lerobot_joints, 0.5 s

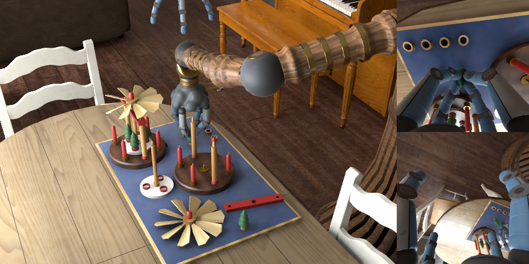R joints 67 84 -82 94 85 -98 -64, 684 -493 310, 0 0 -100, 0 100 0, 195, tips 0 -110 179, 109 0 179, 0 109 179, -109 0 179. L joints 11 77 -103 80 79 -75 42, 684 -81 73, 0 0 -100, -87 49 0, 14, tips 0 16 178, 17 0 178, 0 -19 179, -17 0 178. Torso joints 341. Camera 733 1381 1055, -4 -83 -56, -100 7 -3
{"right_j1.pos": 66.8, "right_j2.pos": 84.5, "right_j3.pos": -81.8, "right_j4.pos": 93.9, "right_j5.pos": 84.8, "right_j6.pos": -98.4, "right_j7.pos": -63.7, "right_grip.pos": 100, "right_thumb_x.pos": 0.0, "right_thumb_y.pos": -109.6, "right_thumb_z.pos": 178.9, "right_index_x.pos": 109.4, "right_index_y.pos": 0.0, "right_index_z.pos": 179.0, "right_middle_x.pos": 0.0, "right_middle_y.pos": 109.4, "right_middle_z.pos": 179.0, "right_ring_x.pos": -109.4, "right_ring_y.pos": 0.0, "right_ring_z.pos": 179.0, "left_j1.pos": 11.3, "left_j2.pos": 77.3, "left_j3.pos": -102.7, "left_j4.pos": 80.2, "left_j5.pos": 78.9, "left_j6.pos": -75.2, "left_j7.pos": 42.4, "left_grip.pos": 7, "left_thumb_x.pos": 0.0, "left_thumb_y.pos": 15.5, "left_thumb_z.pos": 178.4, "left_index_x.pos": 17.5, "left_index_y.pos": 0.5, "left_index_z.pos": 178.1, "left_middle_x.pos": 0.2, "left_middle_y.pos": -18.5, "left_middle_z.pos": 178.7, "left_ring_x.pos": -16.7, "left_ring_y.pos": -0.4, "left_ring_z.pos": 178.2, "t1.pos": 341.4}

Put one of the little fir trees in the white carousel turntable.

{"right_j1.pos": 66.8, "right_j2.pos": 84.5, "right_j3.pos": -81.8, "right_j4.pos": 93.9, "right_j5.pos": 84.9, "right_j6.pos": -98.4, "right_j7.pos": -63.7, "right_grip.pos": 100, "right_thumb_x.pos": 0.0, "right_thumb_y.pos": -109.6, "right_thumb_z.pos": 178.9, "right_index_x.pos": 109.4, "right_index_y.pos": 0.0, "right_index_z.pos": 179.0, "right_middle_x.pos": 0.0, "right_middle_y.pos": 109.4, "right_middle_z.pos": 179.0, "right_ring_x.pos": -109.4, "right_ring_y.pos": 0.0, "right_ring_z.pos": 179.0, "left_j1.pos": 13.3, "left_j2.pos": 84.1, "left_j3.pos": -99.0, "left_j4.pos": 85.6, "left_j5.pos": 84.3, "left_j6.pos": -80.4, "left_j7.pos": 44.2, "left_grip.pos": 0, "left_thumb_x.pos": 0.0, "left_thumb_y.pos": 8.4, "left_thumb_z.pos": 174.7, "left_index_x.pos": 6.5, "left_index_y.pos": -0.5, "left_index_z.pos": 172.1, "left_middle_x.pos": 0.1, "left_middle_y.pos": -6.3, "left_middle_z.pos": 172.3, "left_ring_x.pos": -5.8, "left_ring_y.pos": -0.2, "left_ring_z.pos": 172.0, "t1.pos": 340.4}
